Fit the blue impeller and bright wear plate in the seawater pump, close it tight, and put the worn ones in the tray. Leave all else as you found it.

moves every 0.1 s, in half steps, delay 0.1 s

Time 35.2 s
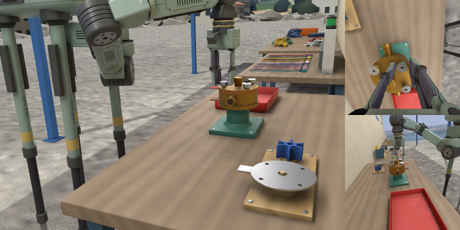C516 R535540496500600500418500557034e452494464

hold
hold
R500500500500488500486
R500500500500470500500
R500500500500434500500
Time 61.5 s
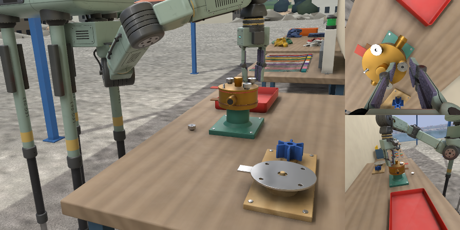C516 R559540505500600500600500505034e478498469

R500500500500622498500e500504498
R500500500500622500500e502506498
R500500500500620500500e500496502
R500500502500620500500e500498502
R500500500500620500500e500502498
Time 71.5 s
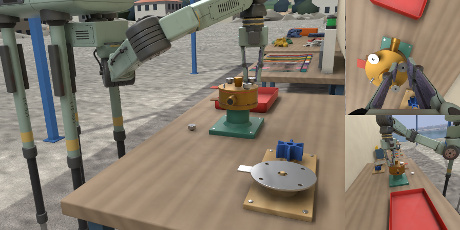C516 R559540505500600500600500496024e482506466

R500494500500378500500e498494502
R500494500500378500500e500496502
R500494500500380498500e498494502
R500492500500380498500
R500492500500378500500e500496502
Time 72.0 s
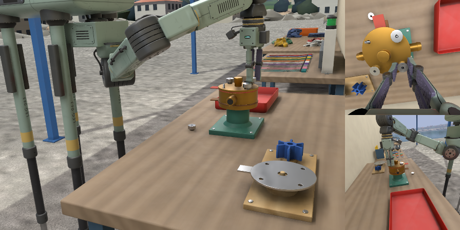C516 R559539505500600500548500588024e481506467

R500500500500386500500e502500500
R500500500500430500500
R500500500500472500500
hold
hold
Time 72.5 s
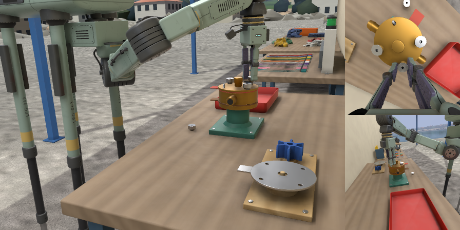C516 R559539505500600500484500599024e482507466

R500480502500510500500
R497458506500522500500
R480440523500546500500
R463442545500570500500
R446472569500586500500e463438517
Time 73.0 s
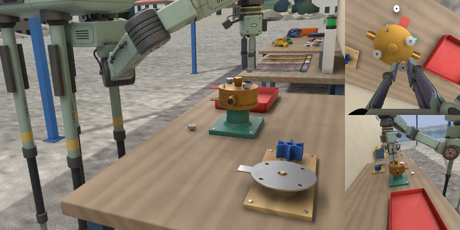C516 R556530508500600500509500600024e482502468

R436512582500592502500
R436544582502594502500e472480500
R441562576502592500500e489510490
R446578569502592500500e511542479
R449586563502596500500e519550480
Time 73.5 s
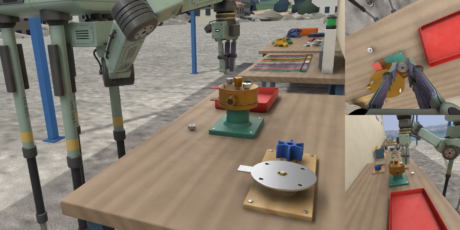C516 R540537528501600499580500560023e474493470

R458592555502594500500e527554484
R463600547502594500500e522544487
R473600536502588500500e522544489
R480592523502580500500e518542490
R488576514502566500500e511526495
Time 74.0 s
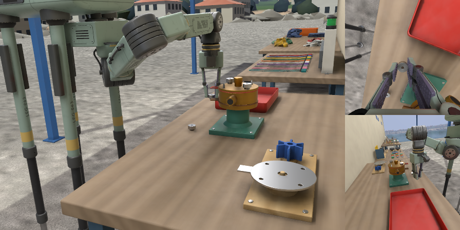C516 R530563541500600499598500481023e480504466

R495558507500548500500
R498542502500526498500
R500530500500510498500
R500514500
hold
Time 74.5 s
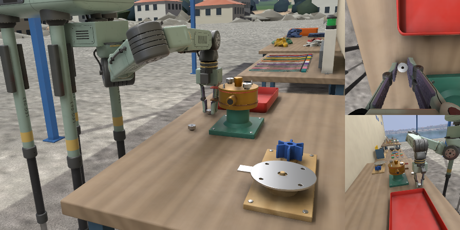C516 R529576542500600500588500453024e482509465

R500502500
hold
R500502500500500500510
hold
hold
hold
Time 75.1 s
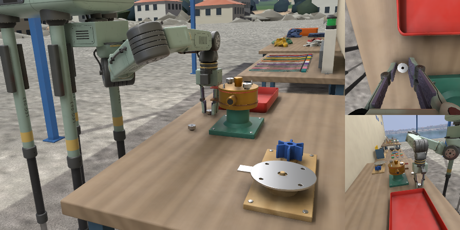C516 R529576542500600500588500453033e482509466

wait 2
R500496500
R500482500500502500500
R502464498500510500500
R503442496500536500500e494490501
R503428494500564500500e492486503
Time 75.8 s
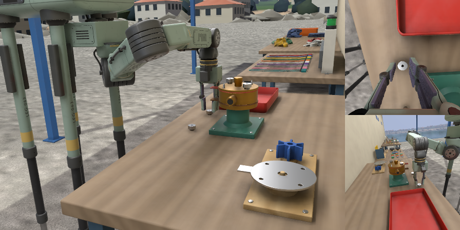C516 R529572542500600500587500450034e481507466

R506416489502582500500e488482502
R509412479500592502500e481470503
R512412469500596502500e481474503
R515416464500596500500e475470505
R518420456500594500500e469462508
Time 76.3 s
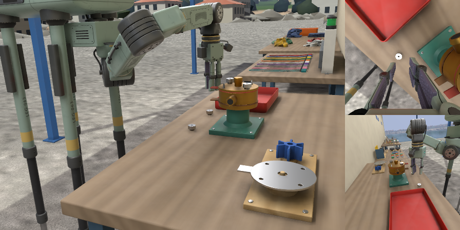C516 R531550538500600500532500405034e477502466

R519424448500594500500e473470506
R525430441500596500500e471468508
R528438433500594502500e479478505
R528446429500594502500e481478507
R531452426498596500500e485482506
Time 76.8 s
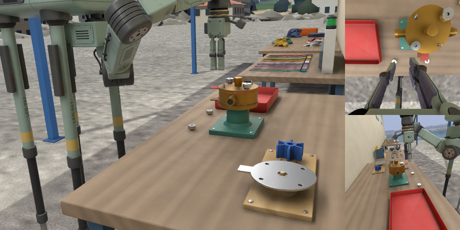C516 R537531524500600501448501415034e470494468

R531464422498594500500e491488505
R534474418498592500500e489484507
R534488414498592500500e496496501
R534502414498594500500e500504498
R531528428500588500500e499506496
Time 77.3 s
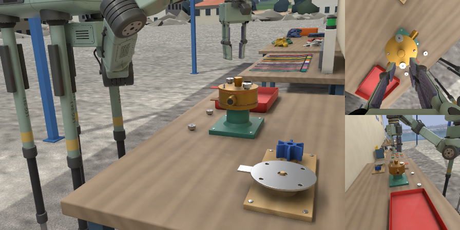C516 R546522502500600500401500486034e467490469

R527546439498586500500e502524486
R515550464498568500500e503532482
R508546485498550498500
R503528496498530498500
R500508500
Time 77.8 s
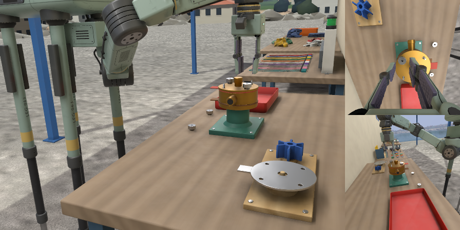C516 R551532489500600500415500552034e467495466

R500500500500500500500
hold
R500502500500502500500
R498514500500520500500
R498528500500538500500
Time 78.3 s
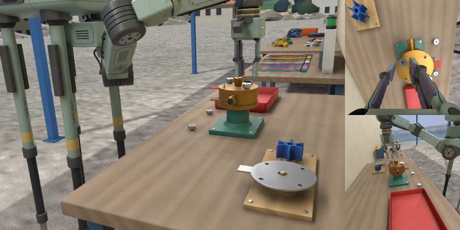C516 R551533489500600500418501557034e467495466

R500536500500534500500
R500536500
R500526500
hold
hold
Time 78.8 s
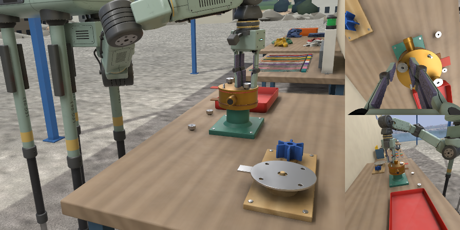C516 R551541489500600500430500571034e465496466

hold
R500498500500500500479
hold
R500500500
hold
hold
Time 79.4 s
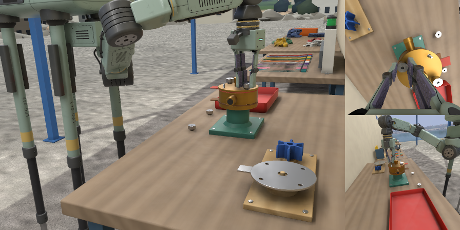C516 R551541489500600500430501571024e465496466

hold
hold
hold
R500500500502494500500
R500500500502484500500
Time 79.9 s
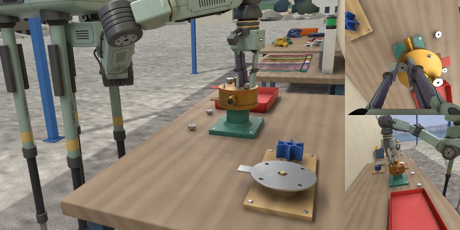C516 R551541489500600500430501571023e465496466

R500500500500458500500
R500500500500418500500
R500500500500390500500
R500500502500380500500e518546484
R500500502500376500500
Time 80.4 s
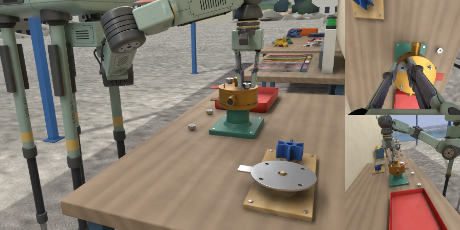C516 R551541489500600500403500526023e467501464

R500500502500376500500e507518495
R500500502500378500500
R498500500500378500500e500500500
R498500500500378500500e498498500
R498500500500380500500e498494502
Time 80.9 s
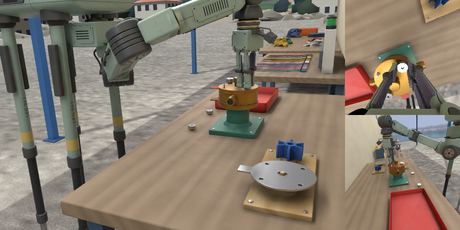C516 R552541489500600500436500424023e470507462

R498500500500378500500e500500500
R498500500500380500500e498494502
R498500500500378500500e498498500
R498500500500376500500e502506498
R498500500500378500500e500502500
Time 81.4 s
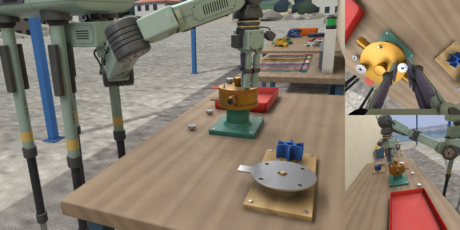C516 R552541489500600500541500409023e469506462

R498500498500378500500e498502500
R498500498500376500500e496498499
R498500498500376500500e498498500
R500500498500380500500e496498499
R500500498500376500500
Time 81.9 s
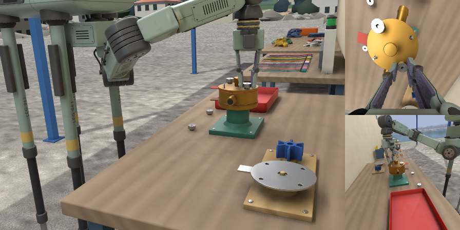C516 R551541489500600500600500496023e469506462

R500500498500378500500e498500500
R500500498500376500500e498500500
R500500498500378500500e494492501
R500500498500378500500e500500500
R500500498500402500500
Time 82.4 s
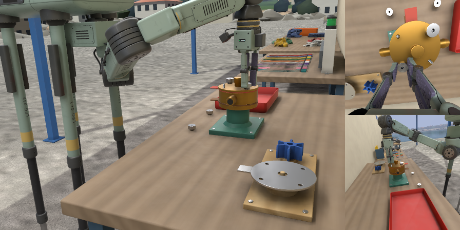C516 R551541489500600500546500589023e469506462

R500500500500446500500
hold
R500500500500498500500
hold
hold
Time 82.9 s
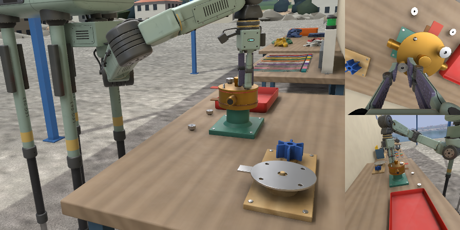C516 R551541489500600500502500600023e470508461

R500500500500512500510
R500500500500528500500
R500500500500564498500
R500500500500600500500
R500500500500616500500
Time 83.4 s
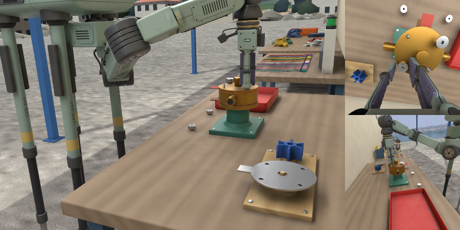C516 R551541489500600500536500593033e469506462

R502500500500620500500
R500500500500622500500
R500500500500620500500e491480507
R500498500500622498500e493486505
R500500500500618498500e498500500
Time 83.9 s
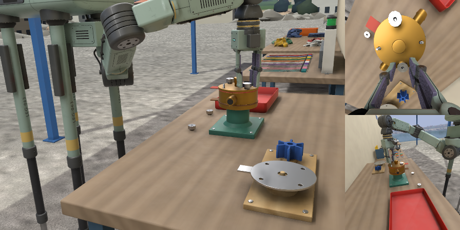C516 R551541489500600500599500511033e466498465

R498500500500622500500e500504498
R500500500500618500500e502502500
R502500500500620500500e502504498
R500500500500622500500e500498500
R500500500500620500500e500500500
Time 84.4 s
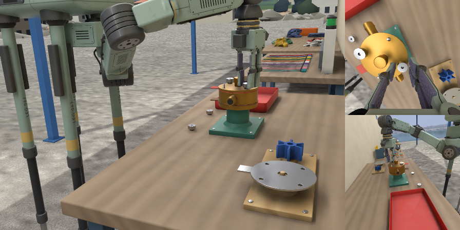C516 R551541489500600500554500416033e466498465

R500500500500620500500e498496502
R500500500500622500500e500504498
R500500500500620500500e498496502
R500500500500620500500e500502500
R500500500500620500500e498500500
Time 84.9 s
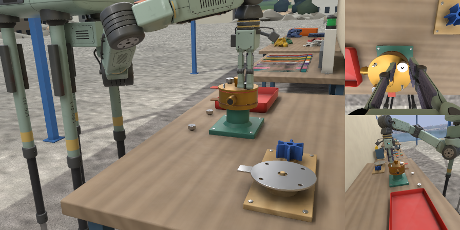C516 R551541489500600500449500414033e466498465

R500500500500622500500e500502498
R500500500500620500500e500504498
R500500500500620500500e500500500
R500500500500622500500e500500500
R500500500500622500500e498494502
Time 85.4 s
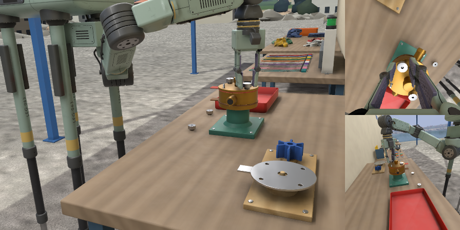C516 R551541489500600500402500518033e466498465

R500500500500614500500
R500500500500570500500
R500500500500526500500
hold
hold
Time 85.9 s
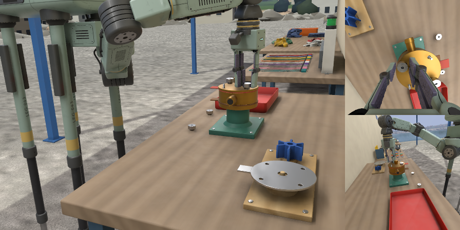C516 R551541489500600500426500567033e465494466

R500498500500488500487
R500500500500470500500
R500500500500434500500e510530487
R500500500500400500500
R500500502500382500500
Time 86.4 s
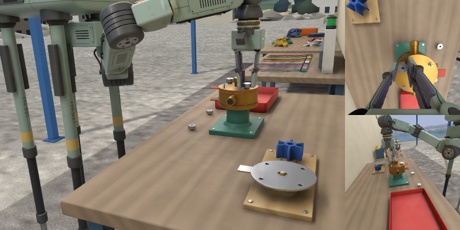C516 R551541489500600500407500538024e466497465

R500500502500380500500
R498500502500378500495
R498500502500378500500e505516495
R498500502500378500500
R498500502500380500500e500502500
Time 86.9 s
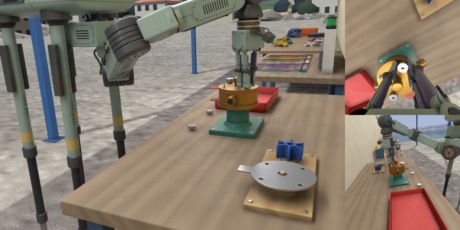C516 R552541489500600500425500434024e469506462

R498500500500378502500e500500500
R498500500500380502500e498496502
R498500500500380500500e498498500
R498500498500378500500e496494501
R498500498500380500500e498500500
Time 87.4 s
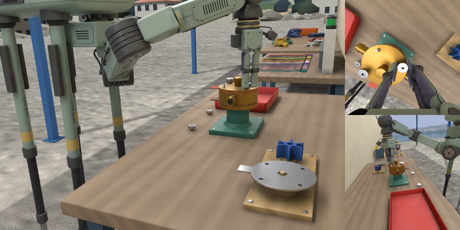C516 R552541489500600500527500404024e469506462

R498500498500380500500e502506498
R498500498500380500500e500500500
R498500498500380500500e500500500
R500500498498378500500e500496502
R500500498498376500500e500498500
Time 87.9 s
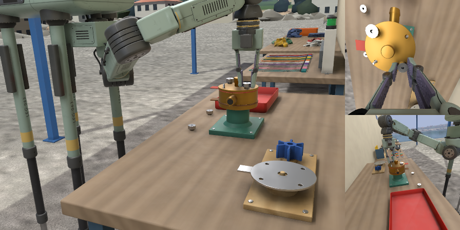C516 R551541489500600500598500481024e469507462

R500500498500380500500e498494502
R500500498500380500500
R500500498500378500500e500500500
R502500498500380500500
R502500500500380500500e500494502
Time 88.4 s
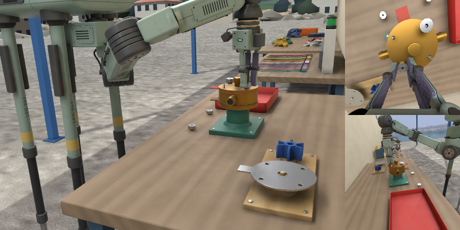C516 R551541489500600500561500580024e469507462

R502500500500386500500e498496502
R502500500500430498500
R502500500500472500500
hold
hold
